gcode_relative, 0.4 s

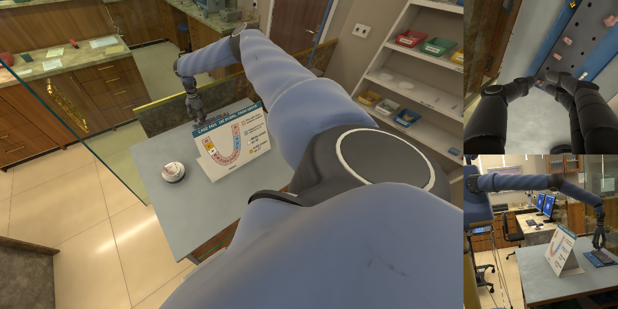R 904 -536 937, -6 2 -100, -97 -23 5, 17, tips 0 -21 177, 15 19 178, -15 19 178. Base. Head -45 52. Camera 112 -62 1728, 43 -43 -79, -71 -71 0

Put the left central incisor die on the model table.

G91 G1 X0.0 Y0.1 Z-12.4 A0.0 B0.1 C0.3 S17.9
